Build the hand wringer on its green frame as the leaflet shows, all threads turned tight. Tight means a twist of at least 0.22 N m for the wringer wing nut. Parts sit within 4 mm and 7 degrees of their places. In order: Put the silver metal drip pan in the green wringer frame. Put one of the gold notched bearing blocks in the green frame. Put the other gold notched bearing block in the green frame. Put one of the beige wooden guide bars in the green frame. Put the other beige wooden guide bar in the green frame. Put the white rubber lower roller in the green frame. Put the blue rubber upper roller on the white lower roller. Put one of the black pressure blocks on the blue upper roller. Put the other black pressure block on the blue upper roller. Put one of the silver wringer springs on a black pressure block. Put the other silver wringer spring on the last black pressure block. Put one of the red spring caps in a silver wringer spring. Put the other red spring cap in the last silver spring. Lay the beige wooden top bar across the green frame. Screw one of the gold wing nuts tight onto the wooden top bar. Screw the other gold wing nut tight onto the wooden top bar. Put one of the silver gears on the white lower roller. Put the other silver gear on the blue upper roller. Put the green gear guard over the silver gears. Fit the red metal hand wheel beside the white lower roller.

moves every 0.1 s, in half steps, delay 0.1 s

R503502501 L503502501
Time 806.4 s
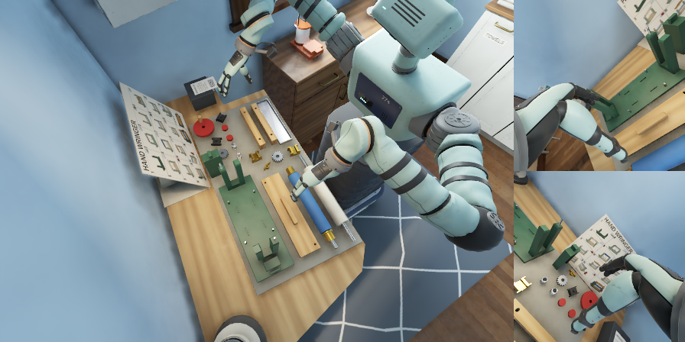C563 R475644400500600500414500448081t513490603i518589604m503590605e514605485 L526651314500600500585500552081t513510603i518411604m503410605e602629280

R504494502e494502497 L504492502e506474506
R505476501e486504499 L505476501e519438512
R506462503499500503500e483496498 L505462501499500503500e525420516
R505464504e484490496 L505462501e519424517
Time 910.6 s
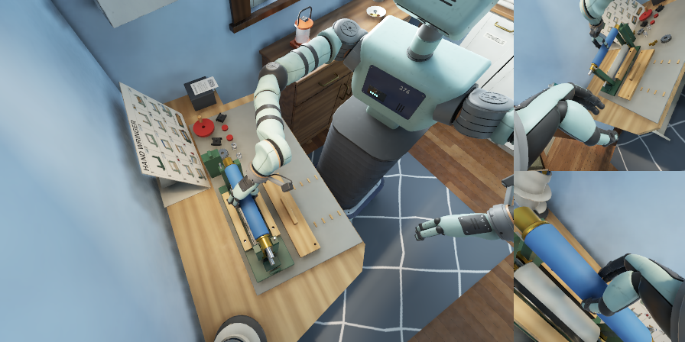C563 R482669311500600501411500455037t514516605i517565606m503565605e505634397 L589640280500600500600500504041t513488605i518434606m503435605e682612298

R502538503
R501550506
R501554506
R500548504
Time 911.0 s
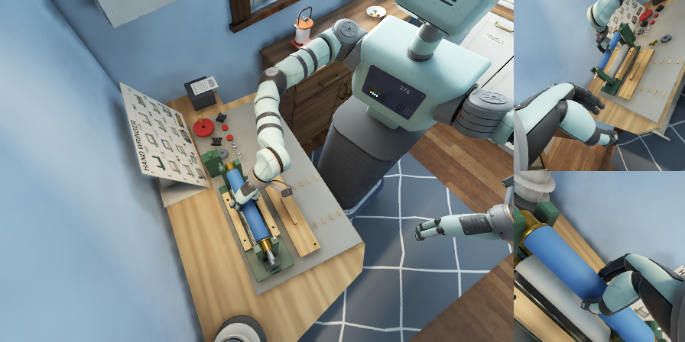C563 R482679311500600501411500455037t514516605i517565606m503565605e504639398 L589640280500600500600500504041t513488605i518434606m503435605e682612298

R502540503
R502530503
R503522505t500533488m501488497
R503510505
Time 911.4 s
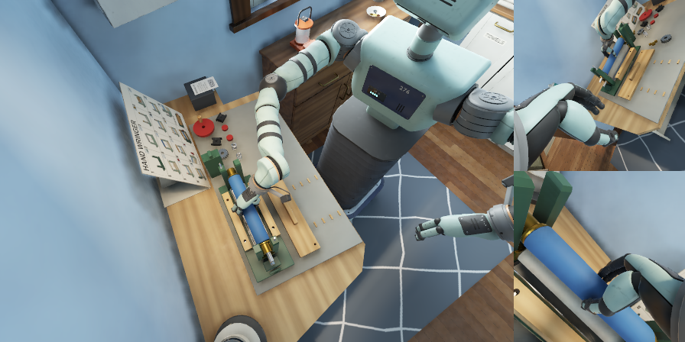C563 R482689311500600501411500455037t514516605i517565606m503565605e505644398 L589640280500600500600500504041t513488605i518434606m503435605e682612298

hold
R500498504
hold
hold
R500502504t500518496i500489498m501494499
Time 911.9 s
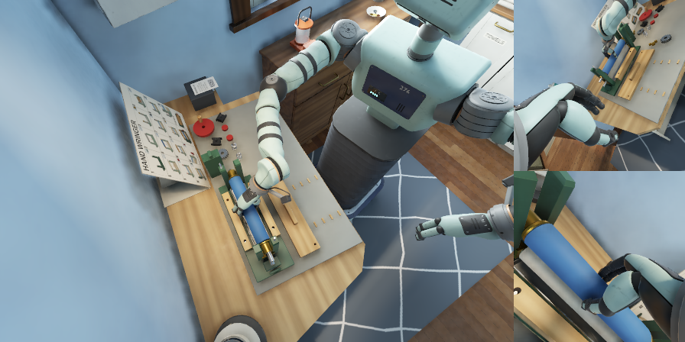C563 R482690311500600501411500455037t513516605i517565605m503565606e505645398 L589640280500600500600500504041t513488605i518434606m503435605e682612298

Rt500499500i500499500m500499500
Ri500501500m500501500
Rt500499500i500501500m500502500
R502502503t500499500i500502500m500502500
Rt500498500i500502500m500503500
Rt499490499i500508499m500507499
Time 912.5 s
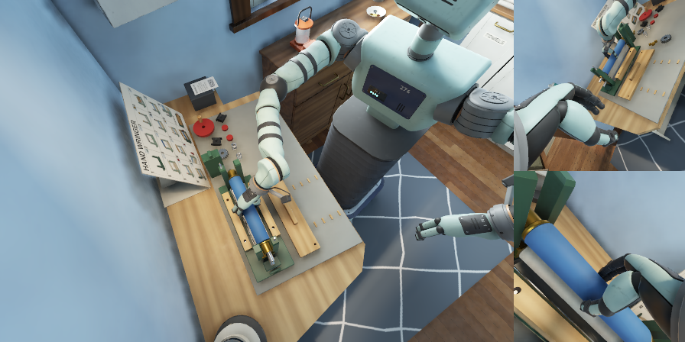C563 R482690311500600501411500455042t514513605i517568606m503568606e505645398 L589640280500600500600500504041t513488605i518434606m503435605e682612297

Rt499493500i500507500m500506500
Rt499495500i501504500m500502500
Rt500499500i501499500m500498500
R499488503t500501500i501496500
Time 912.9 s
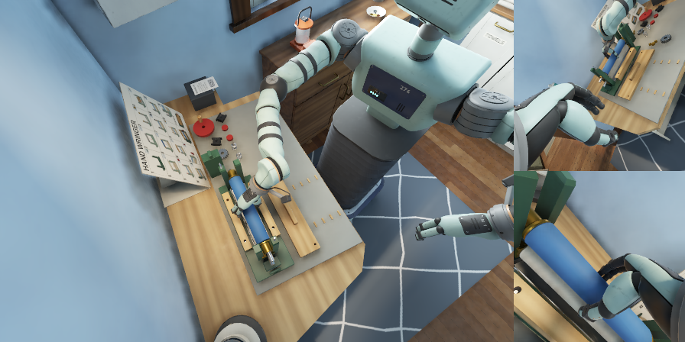C563 R482690311500600501411500455055t513506605i517575605m503573606e505646398 L589640280500600500600500504041t513488605i518434606m503435605e682612297

R500464504e499470498
R501450506500498500500
R501446511
R499448531499492498500
